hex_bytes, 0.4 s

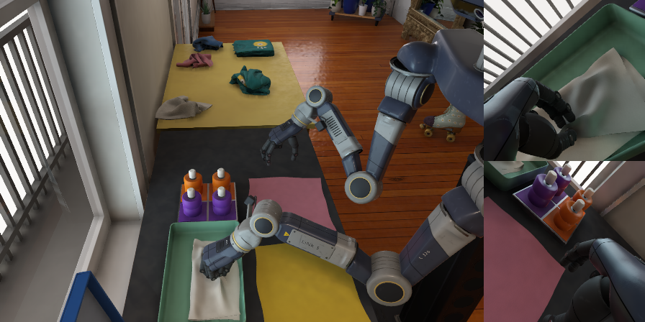R 129 745 1010, 0 100 0, -98 0 -20, 70, tips 15 4 124, 24 90 126, 6 89 125, -10 40 66, -22 39 59. L -59 826 622, 0 100 0, 100 0 6, 8, tips 15 -36 124, 24 -59 125, 6 -59 125, -10 -41 64, -21 -39 58. Base. Camera 848, 0 60 80, 100 0 0

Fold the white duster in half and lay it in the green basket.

8008008008008008004548008008008008008008008008008008008008008008007FF84D7CB800800800C9A7FD85D8027FF7B67FF8007AF80580180180F7FB800812800800800
